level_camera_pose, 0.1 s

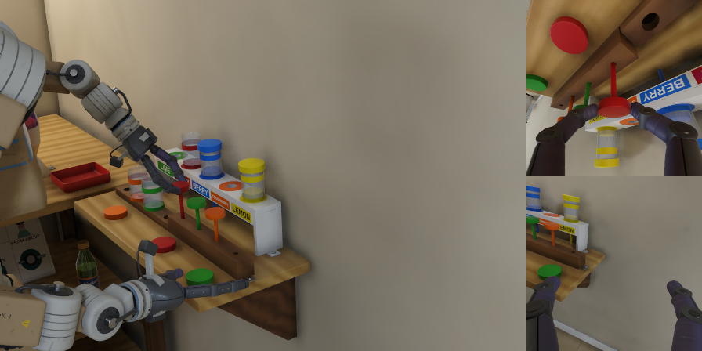R -121 628 1146, 63 21 75, 78 -16 -61, 126, tips 0 -74 146, 0 74 147. L -211 620 1558, 63 77 -12, 18 0 98, 34, tips 0 26 146, 0 -25 146. Base. Camera 741, -2 36 93, 100 4 0
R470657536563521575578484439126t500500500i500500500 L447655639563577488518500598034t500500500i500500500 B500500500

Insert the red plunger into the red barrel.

L447645640563577488518500598020t500490497i500515496
